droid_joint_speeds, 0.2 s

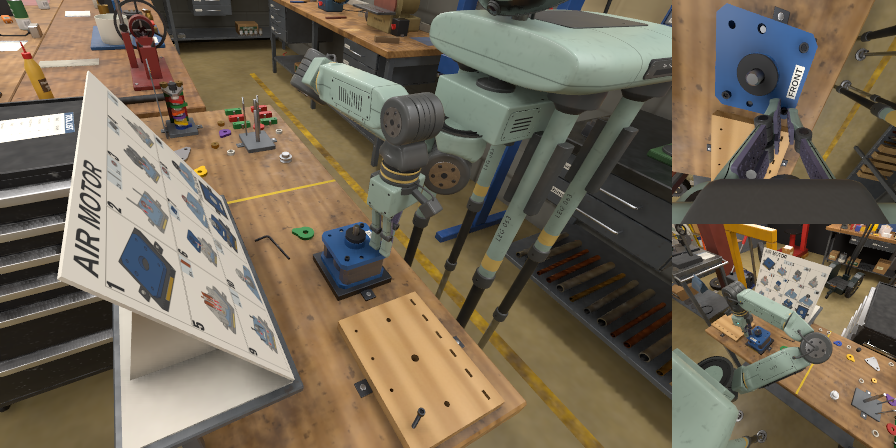R joints 48 112 -60 133 -54 95 -13, 482 130 84, 0 -1 -100, -97 -26 0, 8. Torso joints 612. Base. Camera 812 504 524, -39 -66 -64, -89 46 7

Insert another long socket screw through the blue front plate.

[0.06, 0.03, -0.05, -0.01, -0.02, -0.09, 2.06, 0.95, 0.009, 0.000, 0.000, 0.00]
